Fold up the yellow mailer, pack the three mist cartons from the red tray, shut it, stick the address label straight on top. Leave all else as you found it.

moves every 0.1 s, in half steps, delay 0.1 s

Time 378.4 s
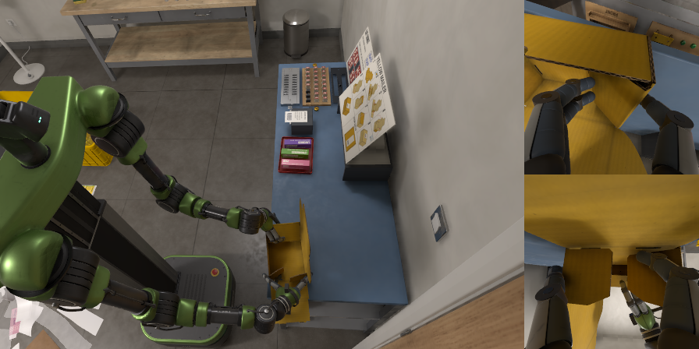C557 R497831346509558581401511503126t500420644i512542646m488600630e393776305 L488823389546588489494515599054t500539645i512469646m488469647e385779411

L500514502514500501500t500473493i500518495m500518495
L499516504516502502500t500471492i500518495m500517495
L499516504512502501500t500469491i500516496m500516496
L500514502510502500500t500471491i500511498m500512497
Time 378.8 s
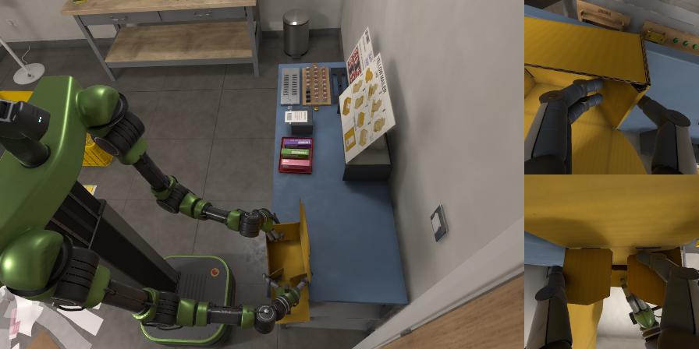C557 R497831346508558581401511503126t500420644i512542646m488600630e393776305 L488825391546589496493508599030t500530643i512482643m488484642e386779410

L500516500i500512497m500510498
L500516500i500509498m500505499
L500518500i500506498
L500518502496500501500i500503499
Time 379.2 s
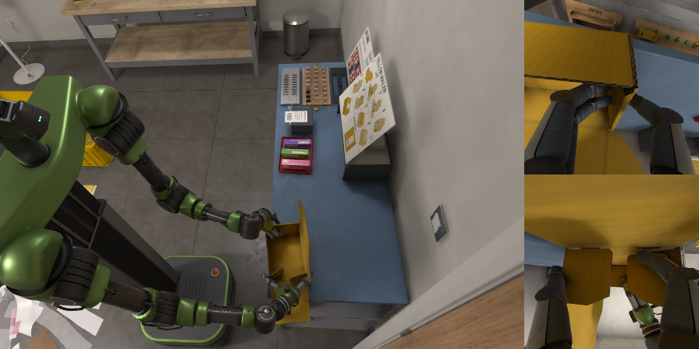C557 R497831345508558581401511502126t500419644i512542646m488600630e393776305 L488826393546589501493503600009t500520642i512494641m488495640e386779410

L498518501493500502500t500484494
L497516503496500501500t500480493i500506499m500507499
L497516505500502502500i500507498m500508498
L499516506500502502500i500509497m500510497
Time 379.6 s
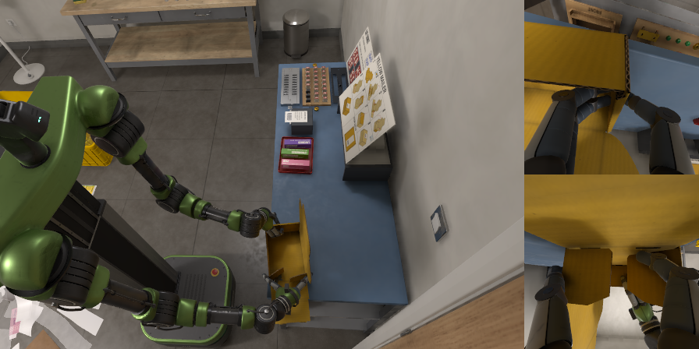C557 R497831345508558581401511502126t500419644i512542646m488600631e393776305 L488827394546589499493504600004t500515640i512494641m488494641e385779411

L498516508t500484494i500510496
L498518508495500503500m500512495
Li500512495
Lm500513494
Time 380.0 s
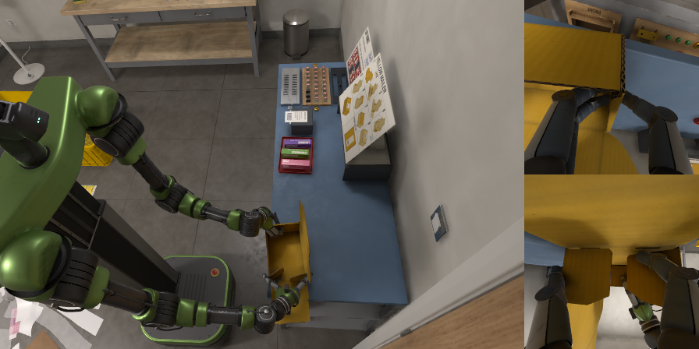C557 R497831345508558581401511502126t500419644i512542646m488600631e393776305 L488827395546589499494504600003t500513641i512493642m488493642e384779411

hold
hold
L499520506
hold
Lt500484493i500510496m500511496
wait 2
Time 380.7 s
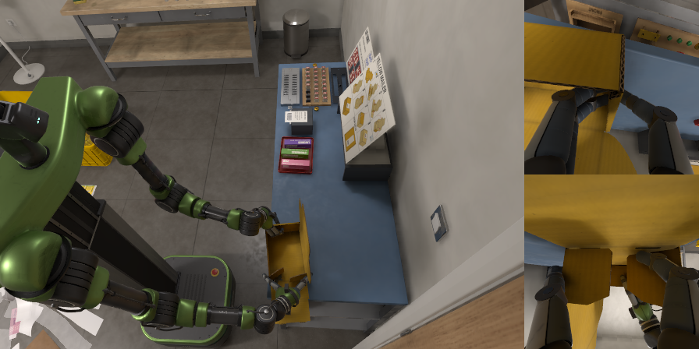C557 R497831345508558581401511502126t500419644i512542646m488600631e393776305 L488827395546589498494505600003t500512641i512492642m488492643e384779411

hold
Rt500497498i500501501m500503498
Rt500495497i500503501m500502499
Rt500494496i500504501m500500501
Rt500498500i500505502m500500501
